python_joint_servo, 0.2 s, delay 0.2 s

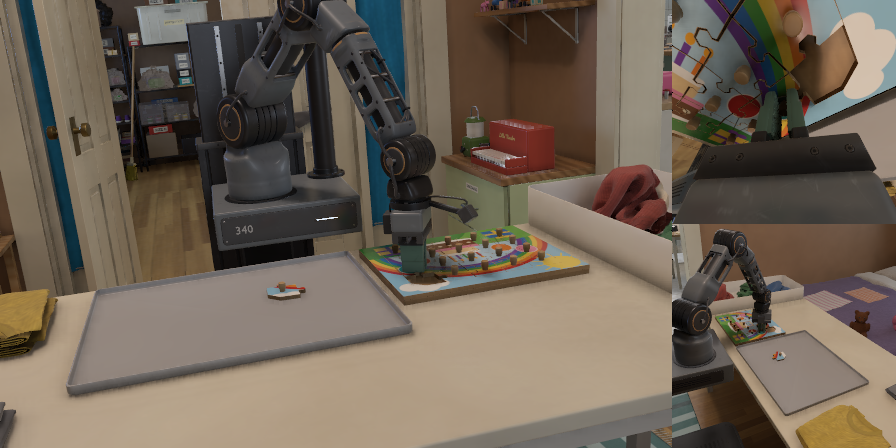R joints -32 40 108 -1 31 -30, 446 230 29, 0 0 -100, 89 -46 0, 11. Torso joints 485. Base. Camera 1554 -85 424, -95 16 -26, 19 98 -9
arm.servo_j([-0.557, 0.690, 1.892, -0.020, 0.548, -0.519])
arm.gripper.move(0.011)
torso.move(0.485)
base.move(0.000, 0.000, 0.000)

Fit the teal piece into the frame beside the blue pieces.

arm.servo_j([-0.557, 0.688, 1.894, -0.018, 0.548, -0.520])
arm.gripper.move(0.027)
